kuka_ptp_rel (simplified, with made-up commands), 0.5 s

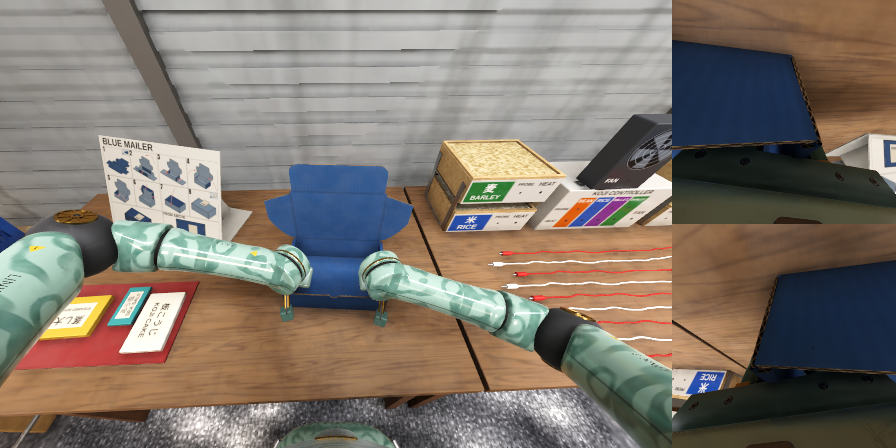R joints 48 27 -72 109 58 -122 109, 462 -130 26, 46 -21 -86, 2 97 -22, 36. L joints 82 27 -112 107 68 -95 117, 471 130 24, 45 17 -88, 7 97 22, 36. Torso joints 329. Base. Head 0 46. Camera 146 0 567, 70 0 -72, 0 -100 0

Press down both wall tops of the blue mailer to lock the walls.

R: PTP_REL {A1 0.19, A2 -0.77, A3 2.06, A4 2.45, A5 3.80, A6 -5.75, A7 2.22}
L: PTP_REL {A1 1.80, A2 0.18, A3 1.13, A4 2.54, A5 3.15, A6 -2.99, A7 1.34}
SET_torso({t1 1.2})
